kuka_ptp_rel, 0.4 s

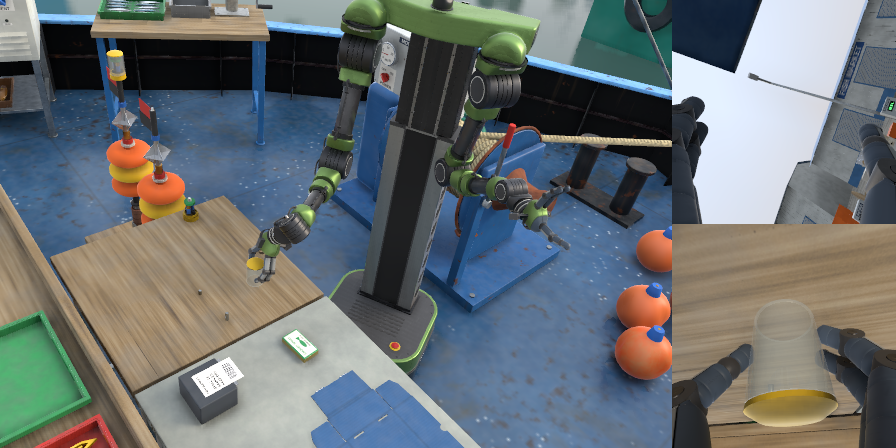R joints -5 14 75 -46 -95 -48, 594 -292 847, 37 -21 -91, 50 87 0, 50, tips 0 -32 144, 12 35 147, -12 34 146. L joints 44 -20 141 1 -35 -1, 403 524 1298, 59 55 58, 43 40 -81, 126, tips 0 75 145, 12 -74 147, -12 -74 147. Torso joints 706. Base. Camera 1775 412 2178, -73 -28 -63, -43 90 10

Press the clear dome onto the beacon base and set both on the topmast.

R: PTP_REL {A1 6.85, A2 -3.35, A3 9.95, A4 -0.56, A5 -2.11, A6 -7.14}
R: GRIP(34.6)
L: PTP_REL {A1 -0.03, A2 -0.01, A3 0.02, A4 -0.05, A5 0.00, A6 0.04}
